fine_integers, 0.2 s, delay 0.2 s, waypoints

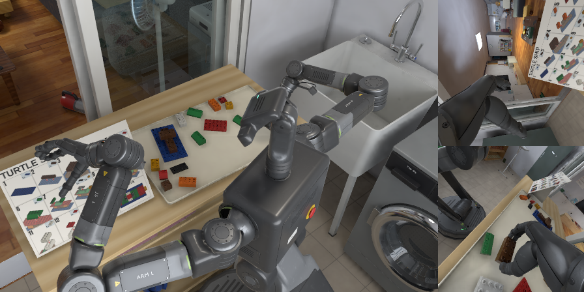R 261 -471 91, 0 0 -100, 23 97 0, 59, tips 15 9 124, 23 83 125, 7 83 125, -10 41 57, -22 41 52. L 423 369 413, 37 69 -62, -92 36 -15, 96, tips 15 12 123, 21 -106 124, 4 -106 125, -13 -107 122, -28 -104 102. Base. Camera -268 670 1201, 40 -57 -72, -80 -60 4
26083,-47053,9112,3581,31198,-70,5858,1518,949,12440,2341,8302,12522,663,8311,12488,-985,4067,5721,-2169,4094,5194,42256,36946,41300,-13611,18389,4723,9600,1507,1203,12307,2108,-10567,12423,401,-10620,12530,-1251,-10690,12154,-2811,-10437,10222,0,0,0

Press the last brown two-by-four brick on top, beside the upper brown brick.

34830,-37974,10584,4402,31136,56,4446,1604,2648,12249,2255,7339,12452,647,7453,12323,-980,4224,5582,-2137,4098,5187,42349,36973,41260,-13625,18402,4694,9600,1507,1203,12307,2108,-10567,12423,401,-10620,12530,-1251,-10690,12154,-2811,-10437,10222,-6,-9,-3
